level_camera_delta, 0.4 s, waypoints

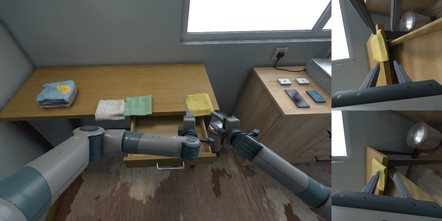R 238 641 500, -21 47 86, 2 88 -47, 51. L 112 638 504, 11 46 88, 2 88 -47, 51. Base. Head -3 49. Camera 1489, 0 75 66, 100 0 0

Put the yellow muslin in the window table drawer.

R506510519501499500500 L520511510500501499500 B500500500
